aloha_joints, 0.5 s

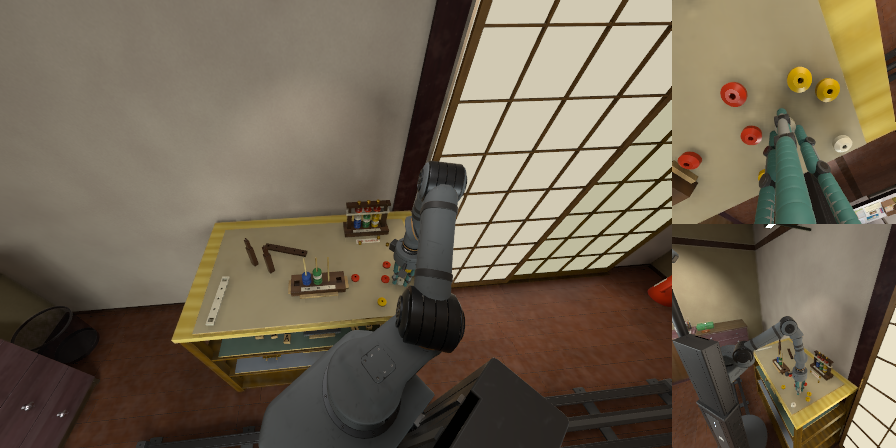R joints 95 -41 54 114 -3 13 -34, 245 -428 28, 0 0 -100, -40 -92 0, 32. Torso joints 828. Base. Camera 2 115 866, 54 -46 -70, -65 -76 0
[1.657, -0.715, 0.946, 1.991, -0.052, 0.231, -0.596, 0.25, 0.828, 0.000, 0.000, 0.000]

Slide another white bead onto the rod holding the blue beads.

[1.598, -0.728, 0.647, 2.110, -0.110, 0.439, -0.573, 0.00, 0.828, 0.000, 0.000, 0.000]
